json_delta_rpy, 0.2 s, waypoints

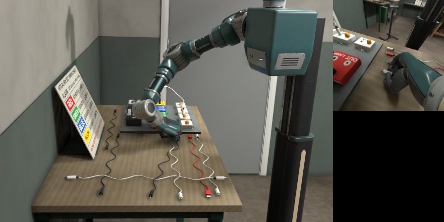R 330 -255 -8, -14 -45 -88, -98 21 5, 0, tips 18 36 106, 19 57 107, 6 44 75, -9 40 66, -21 39 59. Base. Camera 774 1262 591, -26 -92 -29, -97 26 3

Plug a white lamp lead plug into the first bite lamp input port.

{"arm": {"position": {"x": 17.4, "y": -3.8, "z": -2.9}, "rotation": {"roll": 0.1, "pitch": -0.1, "yaw": 0.1}, "thumb": {"thumb_x": -0.4, "thumb_y": 1.3, "thumb_z": -0.7}, "index": {"index_x": 1.0, "index_y": -5.0, "index_z": -1.0}, "middle": {"middle_x": 0.0, "middle_y": 0.0, "middle_z": -3.0}, "ring": {"ring_x": 0.0, "ring_y": 0.0, "ring_z": -3.0}, "little": {"little_x": 0.0, "little_y": 0.2, "little_z": -3.2}}, "base": {"forward": -0.1, "left": 0.0, "turn_left": 0.0}}
